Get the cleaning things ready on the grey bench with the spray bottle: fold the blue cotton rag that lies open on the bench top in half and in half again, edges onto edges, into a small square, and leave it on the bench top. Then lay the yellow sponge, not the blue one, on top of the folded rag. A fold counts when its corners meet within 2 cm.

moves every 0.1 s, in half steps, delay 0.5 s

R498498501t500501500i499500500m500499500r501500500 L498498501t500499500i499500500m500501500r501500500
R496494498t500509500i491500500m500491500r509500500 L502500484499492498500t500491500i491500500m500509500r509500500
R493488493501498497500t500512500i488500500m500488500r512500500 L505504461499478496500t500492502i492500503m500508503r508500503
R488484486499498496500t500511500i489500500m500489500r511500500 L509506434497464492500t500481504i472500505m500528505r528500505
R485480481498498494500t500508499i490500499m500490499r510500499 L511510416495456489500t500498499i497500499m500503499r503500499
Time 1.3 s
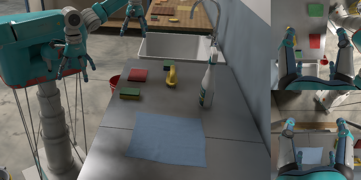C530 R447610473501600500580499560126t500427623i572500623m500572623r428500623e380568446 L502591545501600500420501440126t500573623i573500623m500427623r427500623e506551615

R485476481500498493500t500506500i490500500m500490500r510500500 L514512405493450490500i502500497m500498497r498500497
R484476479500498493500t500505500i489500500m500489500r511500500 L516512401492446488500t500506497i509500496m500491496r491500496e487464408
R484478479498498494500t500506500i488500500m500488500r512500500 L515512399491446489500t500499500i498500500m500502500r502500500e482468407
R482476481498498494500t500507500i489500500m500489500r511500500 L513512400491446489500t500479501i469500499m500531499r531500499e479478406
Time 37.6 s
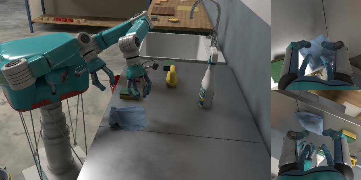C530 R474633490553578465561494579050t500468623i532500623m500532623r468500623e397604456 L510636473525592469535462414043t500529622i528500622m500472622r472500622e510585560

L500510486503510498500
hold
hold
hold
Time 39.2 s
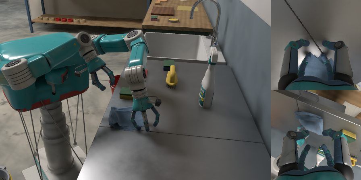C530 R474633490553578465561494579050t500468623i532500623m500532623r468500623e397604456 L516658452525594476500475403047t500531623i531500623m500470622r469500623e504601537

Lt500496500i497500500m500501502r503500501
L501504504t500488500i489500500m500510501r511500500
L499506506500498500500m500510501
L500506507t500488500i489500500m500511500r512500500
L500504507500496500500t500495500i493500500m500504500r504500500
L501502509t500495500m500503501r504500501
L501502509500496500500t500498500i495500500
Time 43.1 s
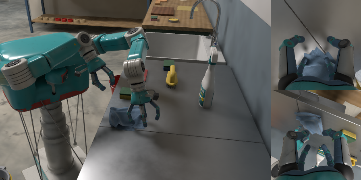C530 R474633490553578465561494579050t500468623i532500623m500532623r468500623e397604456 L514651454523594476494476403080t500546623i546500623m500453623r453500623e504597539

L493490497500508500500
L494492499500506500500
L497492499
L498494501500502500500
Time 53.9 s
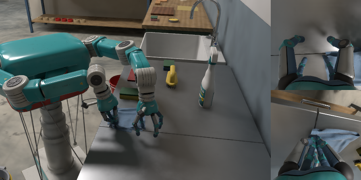C530 R483655456529596502564479574000t500497623i505500627m500504627r494500628e396620451 L518656444511598481412500453080t500546623i546500623m500453623r454500623e494609524

hold
L498478501
L496462501498500501500
L489466498498488504500
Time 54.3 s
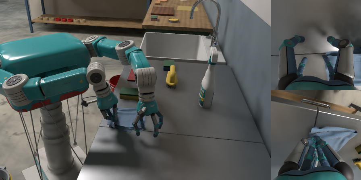C530 R483653456530596502564479574000t500497623i505500627m500504627r494500628e397618452 L518656444511598481412500453080t500546623i546500623m500453623r454500623e494609524

L484482498496476508500
L479492494494470509500
L478494495495468511500
L475496495496466512500
L477498494496466512500
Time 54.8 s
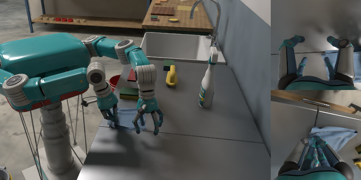C530 R483653456530596502564479574000t500497623i505500627m500504627r494500628e397618452 L517652444510597480412500453080t500546623i546500623m500453623r454500623e493607524

L477500494495466511500
L478498495495470511500
L487496499497482507500
L496496501499494503500
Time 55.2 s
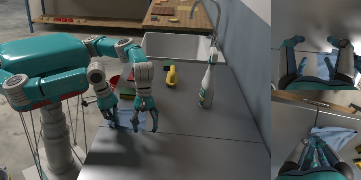C530 R483653456529596502564479574000t500497623i505500627m500504627r494500628e397618452 L514650443508597478424492436080t500546623i546500623m500453623r454500623e493606524

L498498501
L498498501
L499500503500500500500
L502508506500494500500
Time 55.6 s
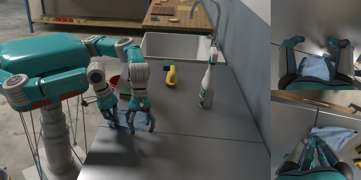C530 R483653456530596502564479574000t500497623i505500627m500504627r494500628e397618452 L509651441506597476443484419080t500546623i546500623m500453623r454500623e493605524

L507518510500490500500
L505524511500492500500
L502522511
L499518510
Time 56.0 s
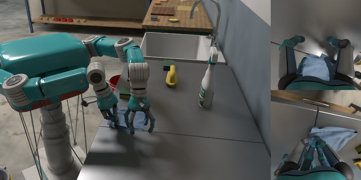C530 R483653456530596502564479574000t500497623i505500627m500504627r494500628e397618452 L508651441505597476445483418080t500546623i546500623m500453623r454500623e493605524

L499514506
L499506503
hold
hold
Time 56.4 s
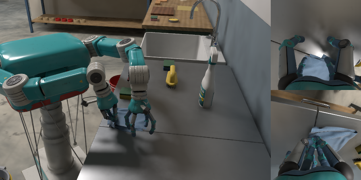C530 R483653456530596502564479574000t500497623i505500627m500504627r494500628e397618452 L509654442506597477449483416080t500546623i546500623m500453623r454500623e495606526

R497498499 L493502500500508500500t500495500i495500500m500505501r505500500
R493498500 L490502499500516500500
R489496498 L489502498498520501500
R490496499 L491502497498518501500t500491498i486500498m500514498r514500498
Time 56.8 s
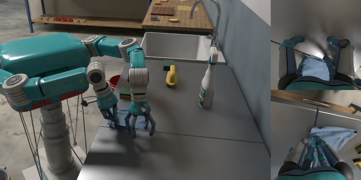C530 R483653456530596502564479574000t500497623i505500627m500504627r494500628e397618452 L509657443507597477450483415079t500546623i546500623m500454623r454500623e497607527

R494496499 L494502499498512501500t500480495i472500492m500528492r528500492
Lt500501500i501500500m500499500r499500500
L498496501t500506501
Lr484500504
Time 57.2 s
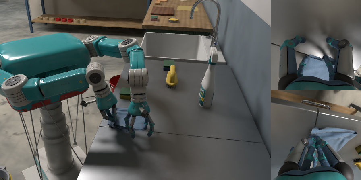C530 R482653455530596502564479574000t500497623i505500627m500504627r494500628e396619451 L508657443505597477444484419072t500542623i543500623m500458623r457500623e497607527

Lm500490502
Lm500492501
Lm500493501
Lm500492501
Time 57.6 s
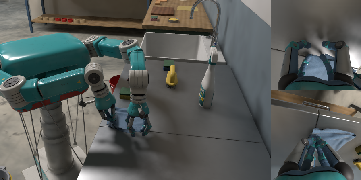C530 R481653455530596502564479574000t500497623i505500627m500504627r494500628e395619450 L507658443503597476438483423047t500533622i529500621m500472621r471500620e497608527

L499494503t500492500i492500500m500507501r508500500
L499484503t500488500i488500500m500511501r512500500
L499474503498502501500t500488500i488500500r512500500
L498466504496506501500
L496470508493512500500t500491497i487500496m500514495r514500495
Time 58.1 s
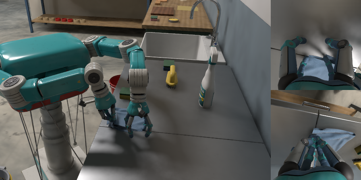C530 R481653455530596502564479574000t500497623i505500627m500504627r494500628e395619450 L507658443503597476438483423065t500540623i541500623m500462622r460500623e497608527

L493478512491518501500t500498500i498500500m500504500r503500500
L493486512490520499500t500493498i490500497m500512496r511500497
R498498501 L493492512489520498500t500483492i476500488m500524487r524500488
L495494511490516499500t500498500i496500499m500504499r504500499
